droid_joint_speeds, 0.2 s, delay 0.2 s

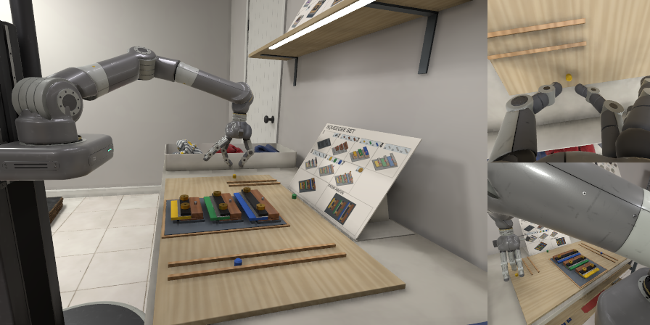R joints -67 66 -68 84 36 90 151, 599 308 85, -5 1 -100, -99 9 5, 23, tips 0 -24 176, 30 124 157, 0 22 178, -30 124 157. Torso joints 733. Base. Camera 449 -776 341, 16 96 -23, 99 -16 4

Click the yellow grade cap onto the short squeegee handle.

[0.00, 0.02, 0.01, 0.00, 0.02, -0.01, 0.01, 0.85, 0.000, 0.000, 0.000, 0.000, 0.000, 0.000, 0.000, 0.000, 0.000, 0.000, 0.000, 0.000, 0.000, 0.000, 0.000, 0.00]
